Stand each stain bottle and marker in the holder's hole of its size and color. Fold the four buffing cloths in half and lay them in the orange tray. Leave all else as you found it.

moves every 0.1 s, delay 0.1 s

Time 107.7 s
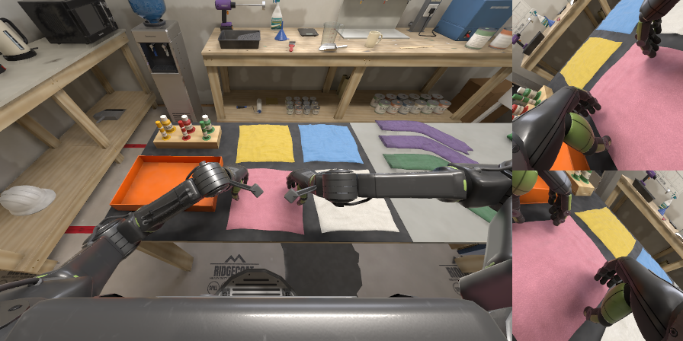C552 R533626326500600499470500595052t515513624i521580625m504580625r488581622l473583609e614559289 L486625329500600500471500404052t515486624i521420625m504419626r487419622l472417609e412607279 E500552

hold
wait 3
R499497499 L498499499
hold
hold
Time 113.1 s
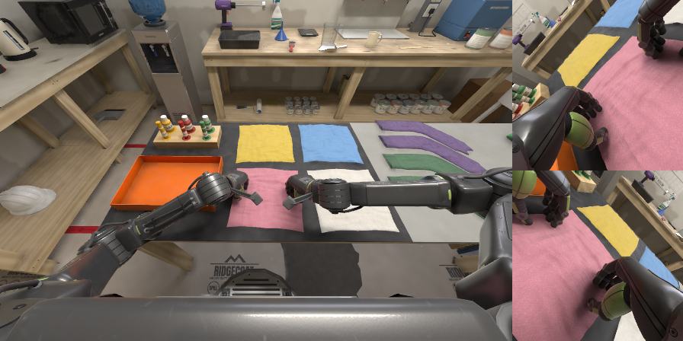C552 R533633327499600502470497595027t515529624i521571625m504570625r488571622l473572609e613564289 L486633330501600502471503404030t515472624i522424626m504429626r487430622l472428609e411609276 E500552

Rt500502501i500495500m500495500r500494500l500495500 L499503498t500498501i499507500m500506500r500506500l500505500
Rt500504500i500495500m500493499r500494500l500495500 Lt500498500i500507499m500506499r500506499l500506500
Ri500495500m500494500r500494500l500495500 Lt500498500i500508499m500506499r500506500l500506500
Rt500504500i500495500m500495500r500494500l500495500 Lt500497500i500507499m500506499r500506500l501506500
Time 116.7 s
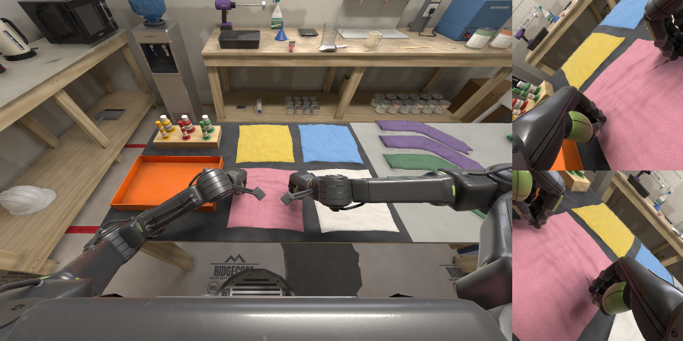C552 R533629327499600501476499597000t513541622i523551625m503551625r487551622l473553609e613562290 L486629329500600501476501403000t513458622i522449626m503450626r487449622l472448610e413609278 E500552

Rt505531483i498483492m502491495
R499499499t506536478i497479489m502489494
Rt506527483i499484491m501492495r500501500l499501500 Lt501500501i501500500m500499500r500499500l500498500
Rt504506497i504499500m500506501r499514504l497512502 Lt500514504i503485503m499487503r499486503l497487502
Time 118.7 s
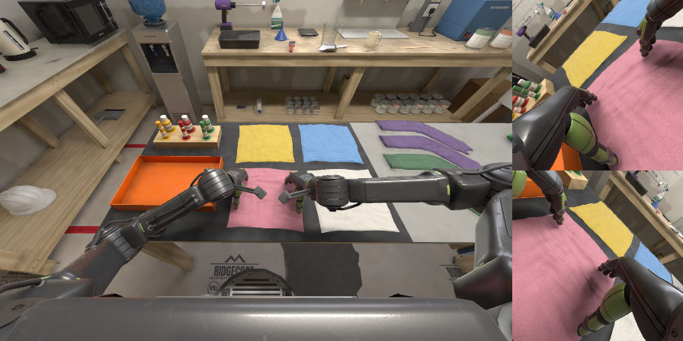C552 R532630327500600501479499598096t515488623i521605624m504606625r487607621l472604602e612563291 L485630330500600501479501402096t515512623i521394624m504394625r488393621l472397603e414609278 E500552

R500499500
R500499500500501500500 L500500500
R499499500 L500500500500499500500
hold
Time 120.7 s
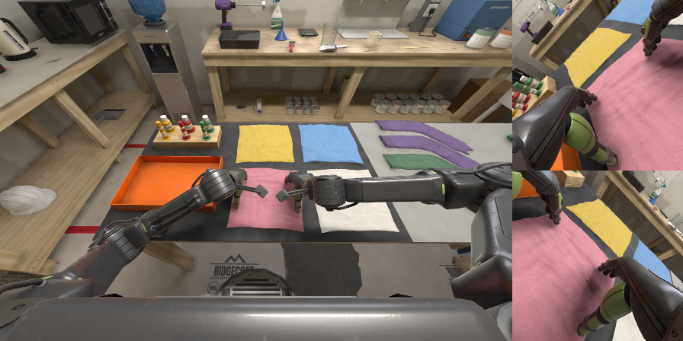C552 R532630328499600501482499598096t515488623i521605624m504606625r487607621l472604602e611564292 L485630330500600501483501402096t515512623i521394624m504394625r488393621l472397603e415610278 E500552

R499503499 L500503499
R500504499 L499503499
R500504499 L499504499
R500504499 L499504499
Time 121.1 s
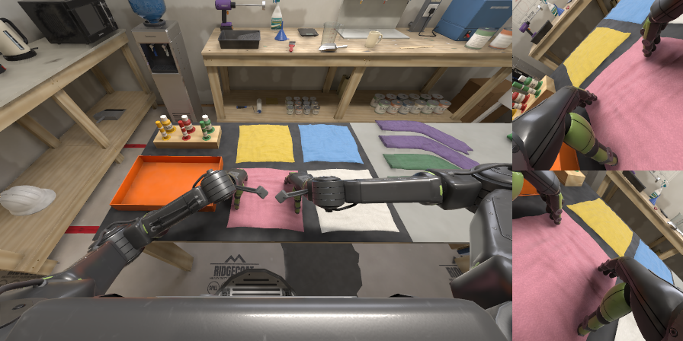C552 R532632328499600501482499598096t515488623i521605624m504606625r487607621l472604602e610565292 L485631330500600501483501402096t515512623i521394624m504394625r488393621l472397603e415610277 E500552

R499503499 L499503499
hold
R499500499
hold
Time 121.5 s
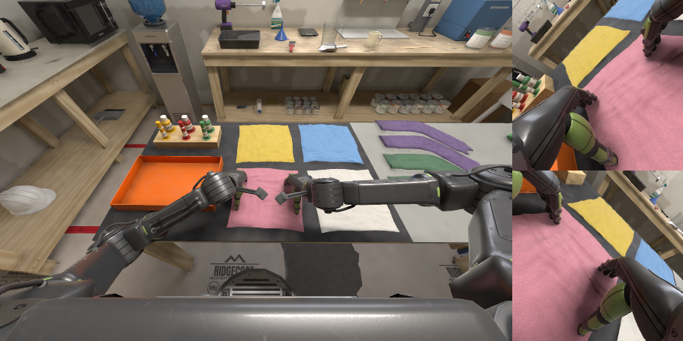C552 R532633328499600501482499598096t515488623i521605624m503606625r487607621l472604602e610566292 L485633330500600501483501402096t515512623i521394624m504394625r488393621l472397603e414610276 E500552

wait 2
R500500499m501500500 L500500500
hold
L500500499
R499501499m501500501 L500501499
hold
Lm501499501
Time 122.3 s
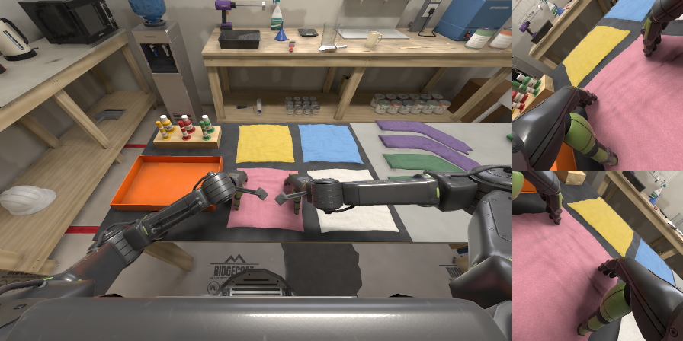C552 R532633328500600502482498598096t515488623i521605624m504606625r487607621l472604602e610566292 L485633331500600501483501402096t515512623i521394624m503394625r488393621l472397603e414611277 E500552

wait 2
Rt500510501i500484501m500489500r500489500l501492504 Lt500484502i500514501m501511500r500511500l500508504
Rt500511501i500483502m500488500r500487500l501491505 Lt500482502i500515502r500513500l500509505
Rt500514501i500486501r500488500 Li500513500m500511500r500512500l500510505
R500501499t500508500m500487500l500492503 L499501499t500499500i500504499m500512500
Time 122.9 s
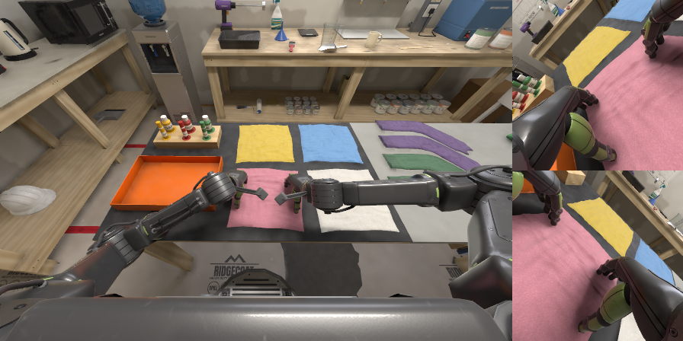C552 R532633328499600502482498598089t515494624i521593625m504602625r488598621l472598605e610566292 L485633331500600501483501402087t515504624i521406626m504399625r488403621l473404606e414611277 E500552

Rt500507500m500488500r500494500l500495502 Lt500502500i500503500m500506500r500506500l500504501
Rt500504501i500501500m500494501r500495500l500497501 Lm500505500r500504500
Rt500519501i500491500r500495500l500499500 Lm500505500
Rt502537497i499481499m500492500r500497500 Lm500505500
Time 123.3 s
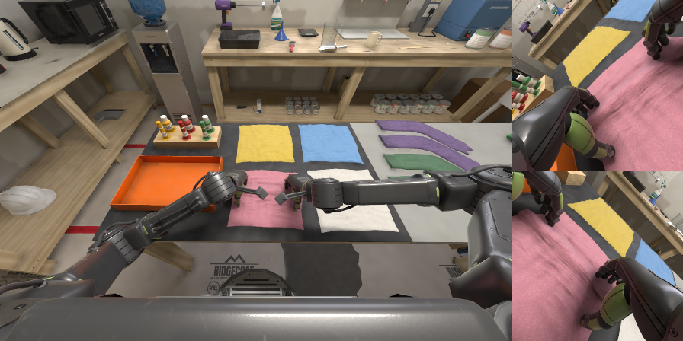C552 R532633328499600501482498598077t515500624i521588626m504594625r488589621l473589609e610566292 L485633331500600501483501402078t515502624i521411625m504406625r488411621l473412609e414610277 E500552

Rt503551489i499474496m500487499r500498500l499500500 Lt500492501i500503500m500502500r500503500l499499499
Ri500481496m500486499r500496500l499499499 Lt501474500i500513500m500505500l499499499
Ri500484496m500484498r500486500l499489499 Lt503456495i500522498m500510499r500503500l499499499
Rt500500501i500493499m500486499r500483500l499486499 Lt503451491i500524497m500513499r500502500l499499499
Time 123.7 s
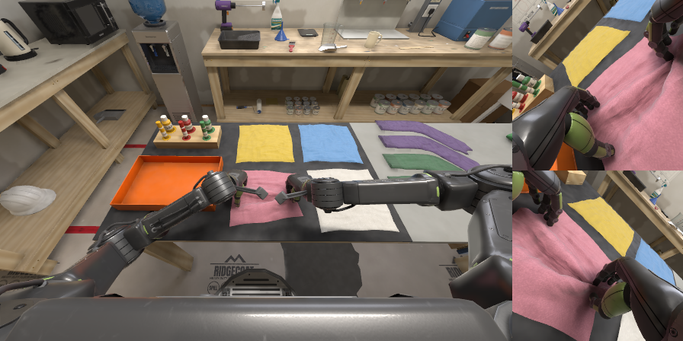C552 R532633329499600501482499598015t517545617i520564623m504586624r488586621l473585610e610566292 L485633331500600501483501402072t515498625i521414626m504409625r488413621l473415610e414610277 E500552

Rt498489506i500497501m500490500r500485500l499488498 Lt504459489i500518496m500513498r500508500l499504499
Rt498487506i500499501m500495501r500490500l500493499 Lt502482492i500515496m500517498r500519500l499515499
Rt499489505i500501502r500494500l500495500 Lt499503501i500507499m500514499r500519500l500516498
Rt499492503r500496500 Lt498512505i500502501m500508501r500514500l500512499
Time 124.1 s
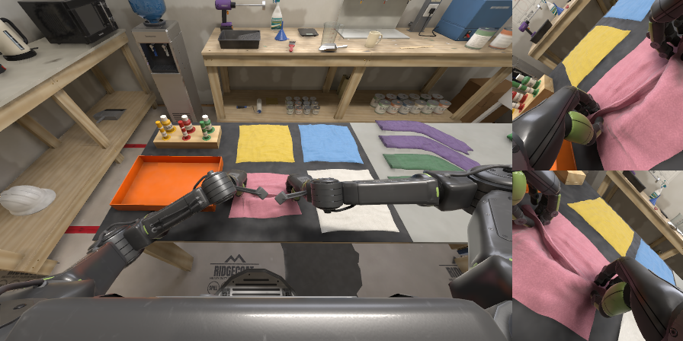C552 R532633328499600501482498598013t516540620i521559623m504575624r488568622l472570609e610566292 L485633331500600501483501402005t518452616i521438622m504425623r488422622l472422611e414610276 E500552

Rt500494502i500501501l500497500 Lt498513506r500508500l500507499
Rt500497501m500496500r500498500 Li500500501m500502501r500506500l500505500
Rr500498500l500498500 Lt499513503i500493502m500499501r500501500l500501500
Rt500497500 Lt499523502i500479502m500485501r500481500l501484500
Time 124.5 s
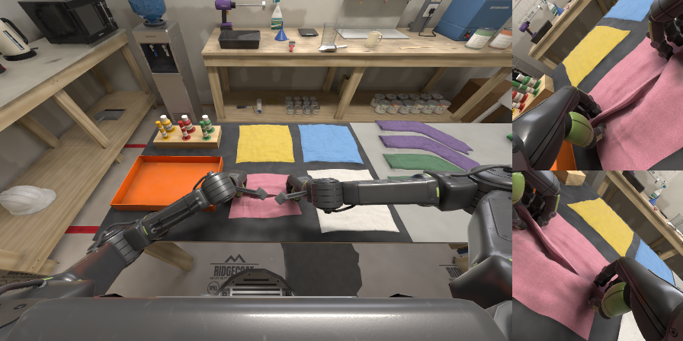C552 R532633328499600502482498598020t516533623i521561625m504575625r488564622l472565609e610566292 L485633330500600501483501402013t516465622i521440623m504433624r488438622l472436609e414610276 E500552

Lt499535501i500470501m500475501r500473500l500474500
Rt500497501 Lt500536500i500469500m500472500
Rt500498501i500501500m500497500 Lt500530497i500478498m500483499
Rt500498501 Lt501523497i500497500m500499500l500497499
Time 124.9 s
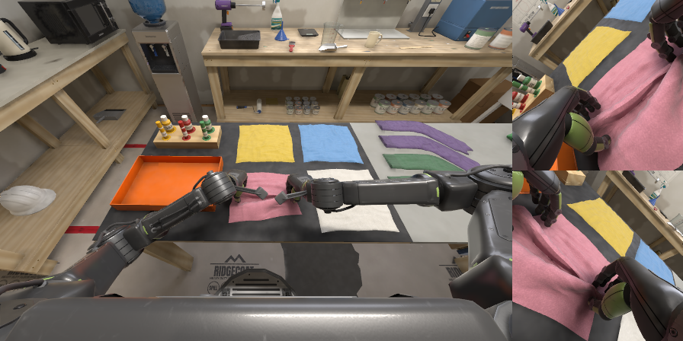C552 R532633329499600502482498598022t516531623i521561625m504574625r488562622l472564610e610566292 L485633331500600501483501402063t515489624i521413625m504411625r488415622l472412610e414610277 E500552

Li500505501m500506501
Lt501495501i500507501m500508501
Lt499486502m500509500
Rt500497501 Lt499485502m500510500
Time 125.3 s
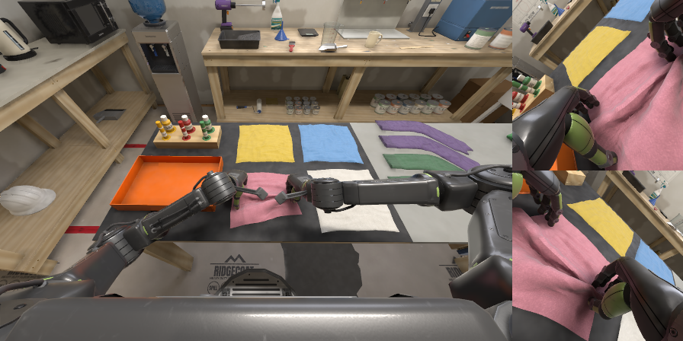C552 R532633329499600502482498598022t516531624i521562625m504574625r488562622l472564610e610566292 L485633331500600501483501402087t516510622i521410625m504406625r488412622l472411609e414610276 E500552

Lm500509500
Lt500492501m500507500
Lt500493501m500506500
Lt500493501
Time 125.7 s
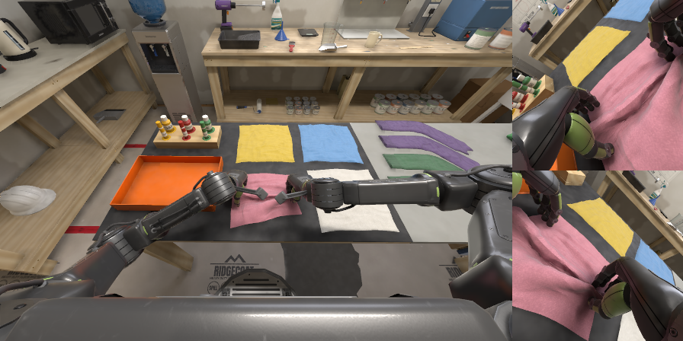C552 R532633329499600502482498598022t516531624i521562625m504574625r488562622l472564610e610566292 L485633330500600501483501402071t515499624i521412625m504413625r488412622l472411609e414610277 E500552

Lt500492500
Lt500492500
Ri500501501m500498500 Lt500492500m500502500
Rt499488502i501510502m500505501r499509502l500508501
Rt499475502i501524502m500515501r500519502l499521500 Lt500493501m500501501
Rt499468501i500531500m500521500r500532500l499528498
Rt500467499i500529498m500520499l499523496
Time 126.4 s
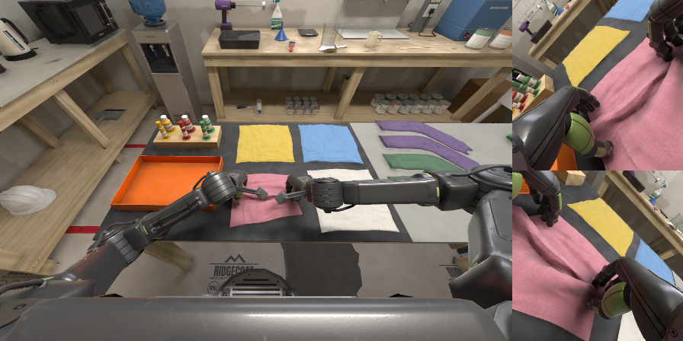C552 R532633329499600501482498598032t515527625i521570626m504578626r487571623l472573611e610566292 L485633330500600501483501402067t515495624i521412625m504414625r488412622l472411609e414610277 E500552

Rt500470497i499520497r500516498l501512496 Lm500501500
R500499499500500500500t500475496i500508499m500503500l501505498 L500499500m499500500
Rt501482496 Lm500499500
Rt500499500i500499500 Lt501496500
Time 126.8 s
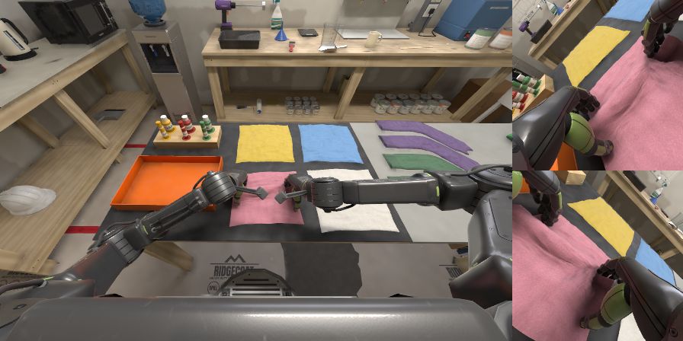C552 R532633328499600501482499598090t515493624i521600625m504597625r487596622l472594608e610565292 L485633330500600500483500402065t515492625i521412625m504414626r488412622l472411609e415610277 E500552

Rt500508502i500497500 L499500499t501498499
Rt500510502i500497500 Lt501499499m500498500
Rt500507501 Lt501500500
Ri500499500 Lt500502500
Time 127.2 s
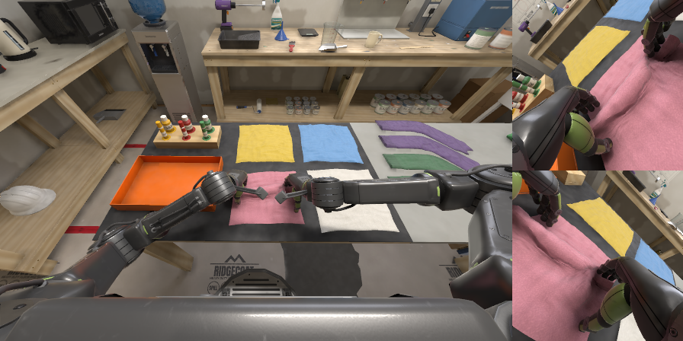C552 R532633328499600501482499598087t515495624i521597625m504596626r487597622l472597606e610565292 L485633330500600501483501402063t515490624i521412625m504413625r488412622l472411609e414610277 E500552

Lt500504500m500498500
L500499499
R499498500e500502500 Lt500505500e501503502
Re501504500 L500498499e501506504
Re502506500 Lt500501500e502510507
